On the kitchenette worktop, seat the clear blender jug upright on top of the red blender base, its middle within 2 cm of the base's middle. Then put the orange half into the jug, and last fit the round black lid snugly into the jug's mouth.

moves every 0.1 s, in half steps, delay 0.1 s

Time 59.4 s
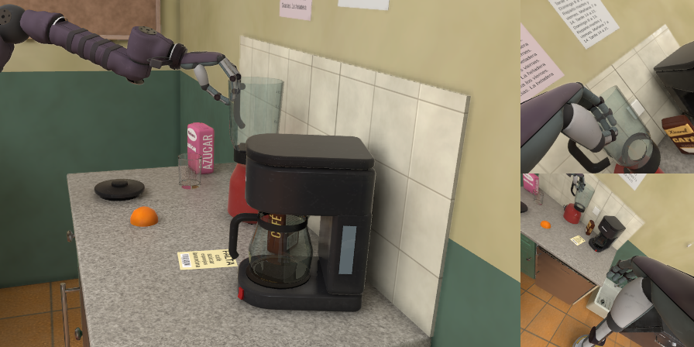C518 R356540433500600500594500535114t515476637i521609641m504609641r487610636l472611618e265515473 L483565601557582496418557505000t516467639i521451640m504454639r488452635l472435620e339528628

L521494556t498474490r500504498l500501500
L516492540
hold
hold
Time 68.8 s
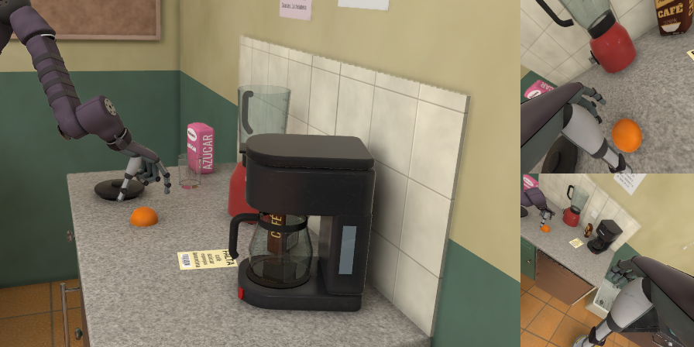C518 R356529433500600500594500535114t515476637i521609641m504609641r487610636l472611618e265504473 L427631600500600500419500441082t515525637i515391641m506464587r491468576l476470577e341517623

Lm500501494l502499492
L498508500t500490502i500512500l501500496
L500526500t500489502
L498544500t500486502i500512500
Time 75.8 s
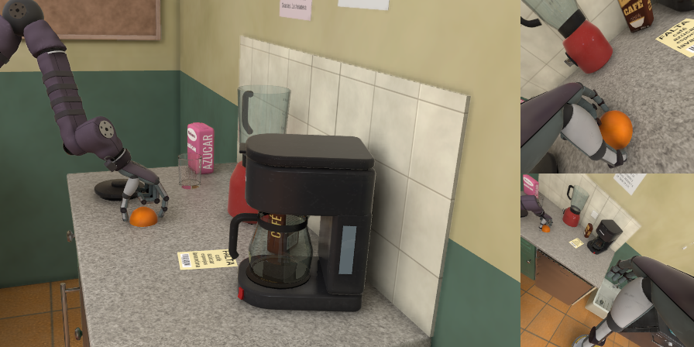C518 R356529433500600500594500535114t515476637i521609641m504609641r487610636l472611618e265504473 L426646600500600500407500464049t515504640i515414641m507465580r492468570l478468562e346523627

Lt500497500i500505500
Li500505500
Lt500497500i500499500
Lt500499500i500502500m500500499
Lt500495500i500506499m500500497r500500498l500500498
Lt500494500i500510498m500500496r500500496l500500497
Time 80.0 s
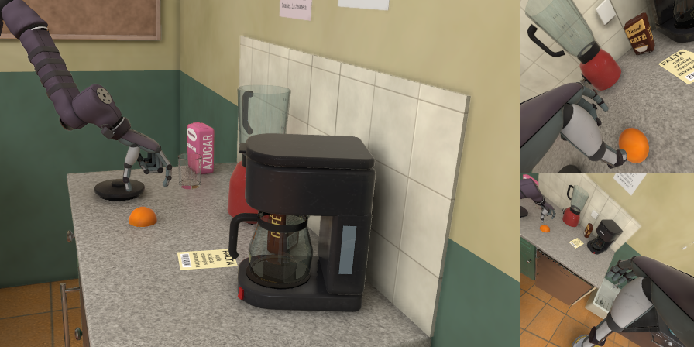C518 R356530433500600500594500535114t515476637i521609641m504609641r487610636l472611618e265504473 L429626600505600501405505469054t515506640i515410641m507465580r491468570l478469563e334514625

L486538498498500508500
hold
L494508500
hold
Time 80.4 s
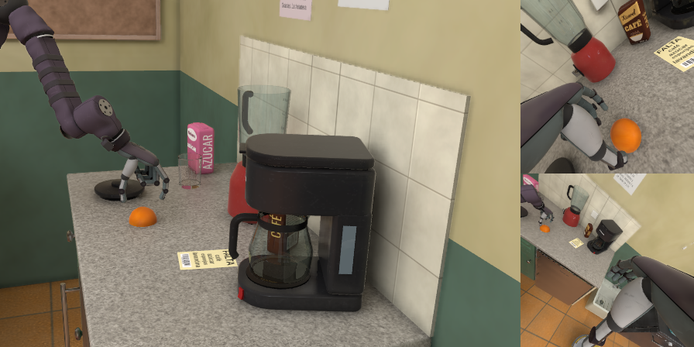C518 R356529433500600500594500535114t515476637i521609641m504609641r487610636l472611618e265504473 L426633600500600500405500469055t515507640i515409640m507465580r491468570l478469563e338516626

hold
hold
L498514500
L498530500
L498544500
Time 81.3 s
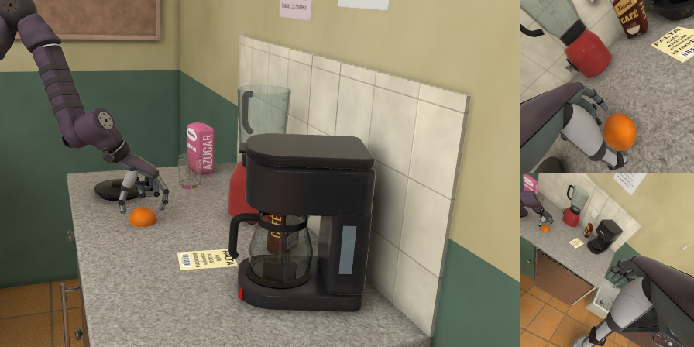C518 R356529433500600500594500535114t515476637i521609641m504609641r487610636l472611618e265504473 L426642600500600500405500469056t515507640i515409640m507465580r491468570l478469563e343520627

L498530500
L498518500
hold
hold
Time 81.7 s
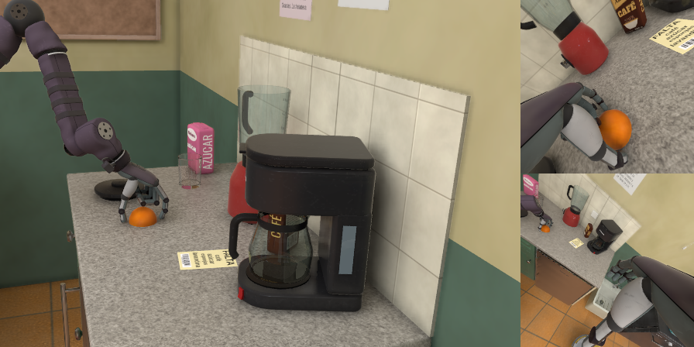C518 R356529433500600500594500535114t515476637i521609641m504609641r487610636l472611618e265504473 L426647600500600500405500469056t515507640i515409640m507465580r491468570l478469563e347524629

Lt500495500i501506500
hold
Lt500495500
L498502502t500495500i500505500
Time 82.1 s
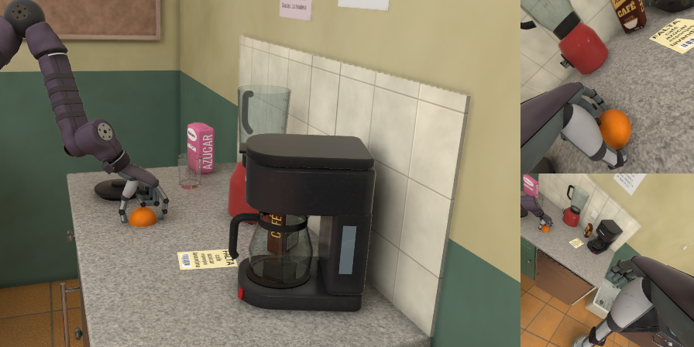C518 R356529433500600500594500535114t515476637i521609641m504609641r487610636l472611618e265504473 L426647600500600500405500469051t515505640i515412640m507465580r491468570l478469563e347524629

Lt500495500i500505500
Lt500495500i500505500
Lt500495500i500505500
Lt500500501
Lt500498500i500503500
Lt500493501i500507500m500500498r500500498l500499498
Lt500488500i500511499m500500496r500500496l500500497
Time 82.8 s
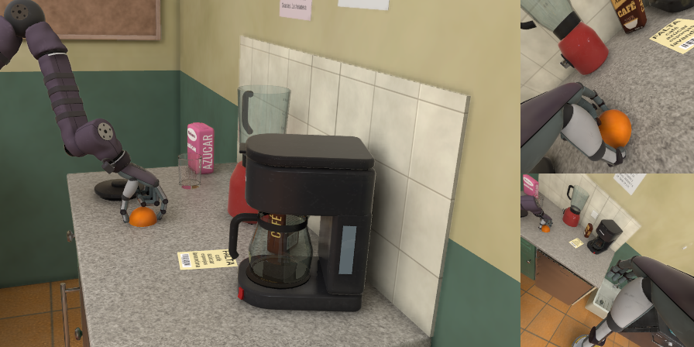C518 R356530433500600500594500535114t515476637i521609641m504609641r487610636l472611618e265504473 L426647600500600500405500469045t515501640i515417640m507465580r491468570l478469563e347524629

Lt500487500l500500497
Li501512499m500500496r500500496l500500497
Lt501487500m500500496r500499496l500499497
Li501512499m500500496l500499497
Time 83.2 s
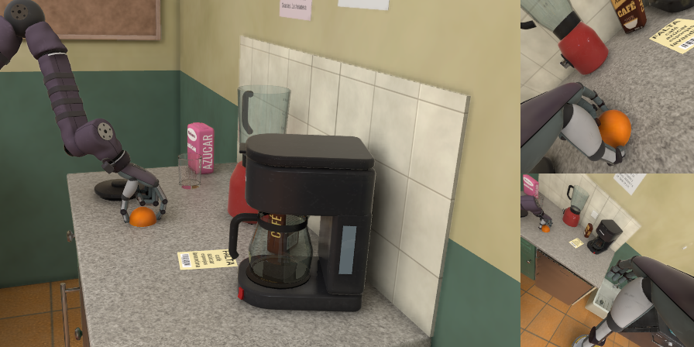C518 R356530433500600500594500535114t515476637i521609641m504609641r487610636l472611618e265504473 L426647600500600500405500469043t515499640i515418640m507464576r492468567l478469560e347524629

Lm500500496r500499497l500499497
Lm500500496r500499497l500499497
hold
Lt500488500i500512499m500499496r500499497l500499497
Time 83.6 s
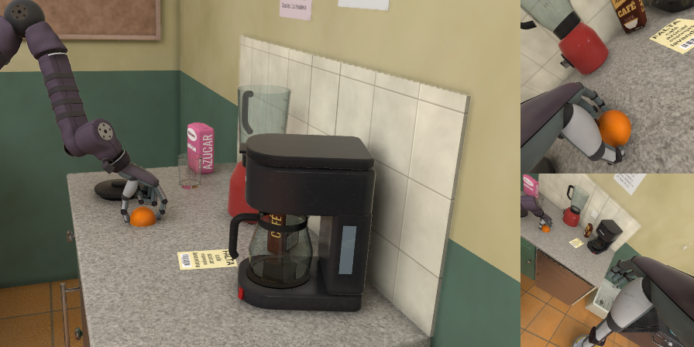C518 R356530433500600500594500535114t515476637i521609641m504609641r487610636l472611618e265504473 L426647600500600500405500469041t515498640i515419640m507464570r491467562l478467555e347524629

L498498500
L498492500t501487500r499499498l499499498
L496482502
L496468502i501512498m500499499r499498499l499498499
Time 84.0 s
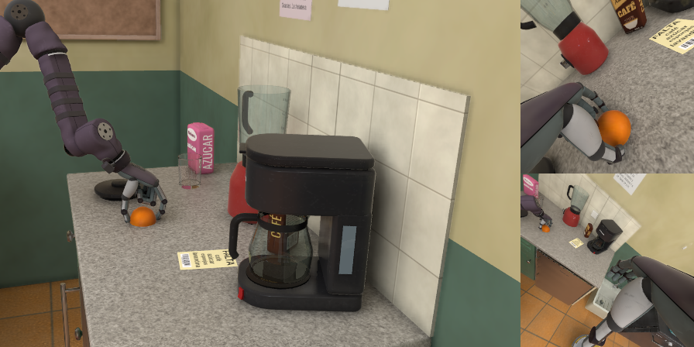C518 R356530433500600500594500535114t515476637i521609641m504609641r487610636l472611618e265504473 L426647600500600500405500469040t515497640i515420641m507463567r491465559l478466552e347524629

L498456500
L498446500
L498452500
hold
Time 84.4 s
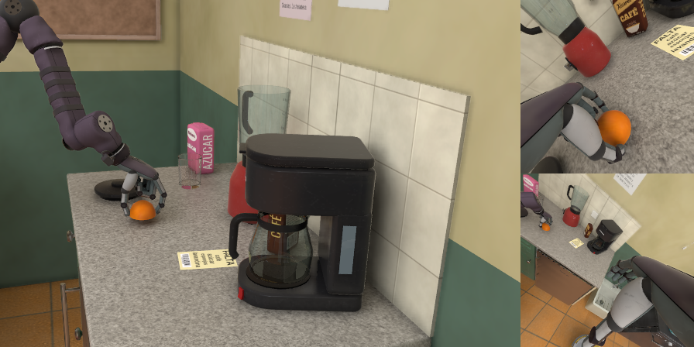C518 R356529433500600500594500535114t515476637i521609641m504609641r487610636l472611618e265504473 L426641600500600500405500469040t515497640i515420641m507462566r490464558l477464551e343520628

hold
Lt499488499
hold
hold
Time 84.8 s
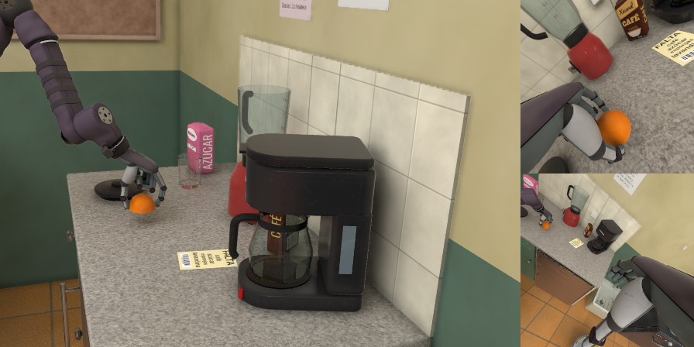C518 R356529433500600500594500535114t515476637i521609641m504609641r487610636l472611618e265504473 L426638600500600500405500469040t515497640i515420641m507462566r490464558l477464551e340518627

L498480500500500498500
L498460500502500496500
L500428500502502492500
L504404500502504488500
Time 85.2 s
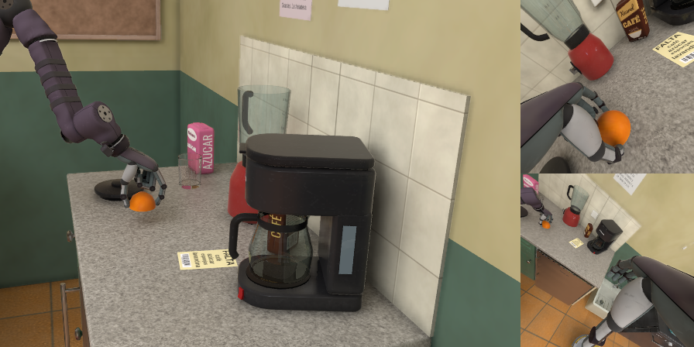C518 R356529433500600500594500535114t515476637i521609641m504609641r487610636l472611618e265504473 L426636600501600500405501469040t514496640i515420641m507462566r490464558l477464551e339517627

L514380504502506486500
L526368506504506484500
L538362508504506482500
L546364508504506482500
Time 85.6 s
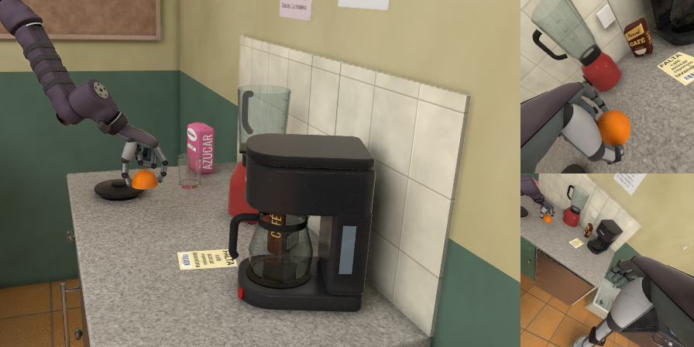C518 R356529433500600500594500535114t515476637i521609641m504609641r487610636l472611618e265504473 L428618600508600501405508471040t514496640i515420641m507462566r490464558l477464551e328511625

L554368511504506482500t502489500i501512498
L560370513504506482500
L564372515504506482500
L568374515504508482500
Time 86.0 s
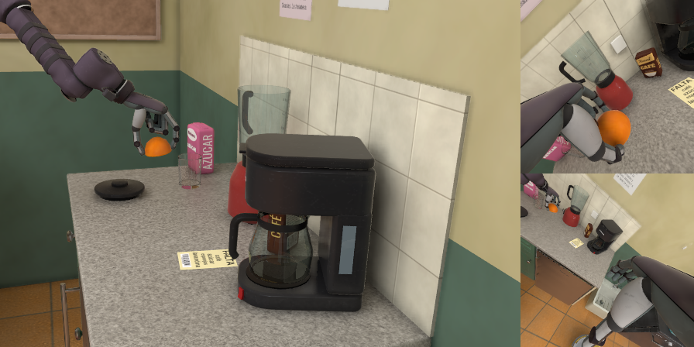C518 R356529433500600500594500535114t515476637i521609641m504609641r487610636l472611618e265504473 L437597602518598503405518475040t515497640i515420641m507462566r490464558l477464551e322507624

L572376515504508482500
L576380515504506482500
L580382515504506480500
L584386517504506480500
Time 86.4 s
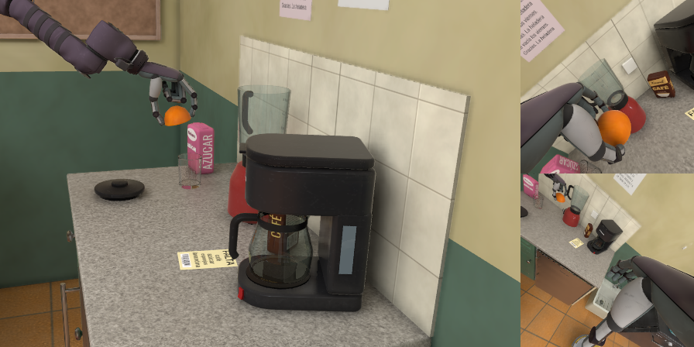C518 R356529433500600500594500535114t515476637i521609641m504609641r487610636l472611618e265504473 L448579604526596504406527479040t515497640i515420641m507462566r490464558l477464551e322507623

L590392519504506480500
L596398521504508480500
L604410521504508480500
L612422523504508480500
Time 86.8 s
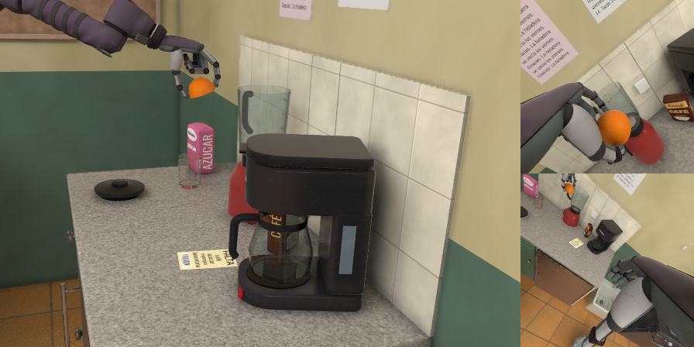C518 R356529433500600500594500535114t515476637i521609641m504609641r487610636l472611618e265504473 L465559607538592505409538484040t515497640i515420641m507462566r490464558l477464551e329510622

L622442525504506478500
L628462525504506478500
L630482525502506480500t500488500
L624496523502506482500
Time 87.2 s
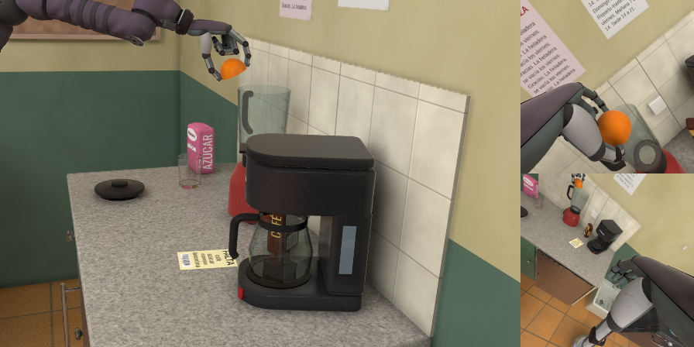C518 R356529433500600500594500535114t515476637i521609641m504609641r487610636l472611618e265504473 L485548611548588506413548488040t515497640i515420641m507462566r490464558l477464551e343517620

L606516523502504488500
L584536519502504496500
L552560513500502506500
L524580508500500516500
